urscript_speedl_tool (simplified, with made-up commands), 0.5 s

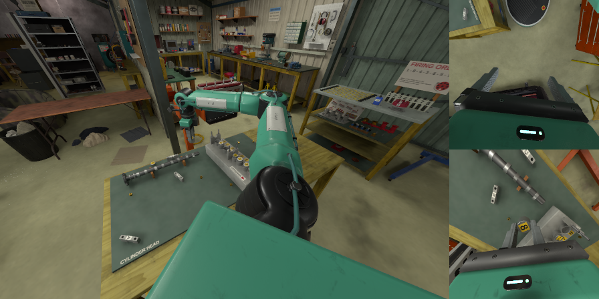R -174 439 658, 0 100 0, 15 0 99, 29. L -418 89 -223, 1 100 0, 17 -1 -98, 110. Base. Head -66 38. Camera 663, 0 62 78, 100 0 0

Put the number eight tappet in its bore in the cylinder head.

right: speedl(in_tool([-0.102, 0.145, -0.016, 0.00, 0.01, 0.71]), a=5)
right: rq_move(255)
left: speedl(in_tool([0.000, -0.001, 0.000, 0.00, 0.00, 0.00]), a=5)
left: rq_move(0)
set_base([0.000, 0.000, 0.000])
set_head([0.00, 0.00])
